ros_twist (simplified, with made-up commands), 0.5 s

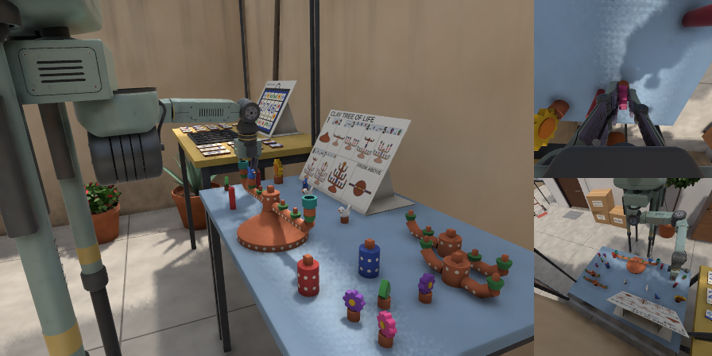R 578 467 59, -1 15 -99, -100 -7 0, 14. Base. Camera 266 -641 408, 31 90 -29, 94 -34 -5

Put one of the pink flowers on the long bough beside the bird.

twist: {linear: {x: 0.030, y: -0.135, z: 0.164}, angular: {x: 0.01, y: -0.01, z: 0.02}}
gripper: {position: 0.007}
cmd_vel: {linear: {x: 0.000, y: 0.000}, angular: {z: 0.000}}
